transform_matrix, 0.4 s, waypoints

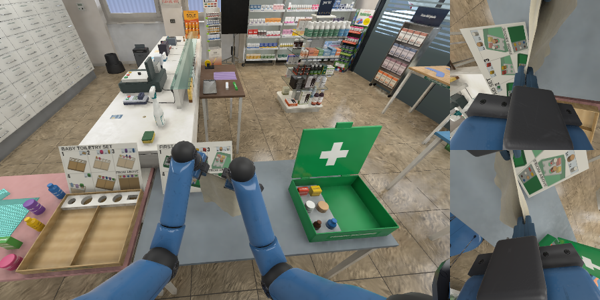R 563 -68 1118, 50 6 -87, 81 -39 44, 4. L 617 45 1118, 40 -19 -90, -81 39 -44, 6. Base. Camera 113 -7 1708, 73 -6 -68, -8 -100 0
right matrix: 0.310 0.810 0.498 0.563 0.920 -0.388 0.059 -0.068 0.241 0.440 -0.865 1.118; gripper: 0.004
left matrix: -0.437 -0.807 0.398 0.617 -0.900 0.394 -0.190 0.045 -0.004 -0.441 -0.898 1.118; gripper: 0.006
base: 0.000 0.000 0.000

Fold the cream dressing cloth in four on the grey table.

right matrix: 0.035 0.864 0.502 0.577 0.973 -0.144 0.180 -0.093 0.228 0.482 -0.846 1.128; gripper: 0.005
left matrix: -0.165 -0.864 0.476 0.597 -0.986 0.146 -0.077 0.031 -0.003 -0.482 -0.876 1.128
